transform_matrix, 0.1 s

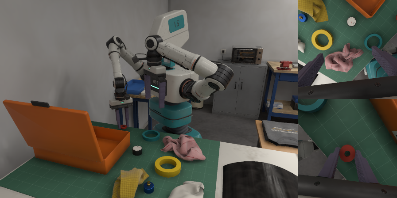R 352 -48 38, 1 9 -100, 99 -14 0, 40. L 323 242 280, 0 0 -100, -13 -99 0, 126. Base. Camera 848 1012 629, -51 -79 -34, -84 54 -1
right matrix: 0.137 0.991 0.009 0.352 0.987 -0.137 0.088 -0.048 0.088 -0.003 -0.996 0.038; gripper: 0.040
left matrix: 0.992 -0.130 -0.002 0.323 -0.130 -0.992 0.000 0.242 -0.002 0.000 -1.000 0.280; gripper: 0.126
base: 0.000 0.000 0.000

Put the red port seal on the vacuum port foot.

right matrix: 0.136 0.991 0.010 0.360 0.987 -0.136 0.088 -0.046 0.089 -0.003 -0.996 0.074; gripper: 0.030
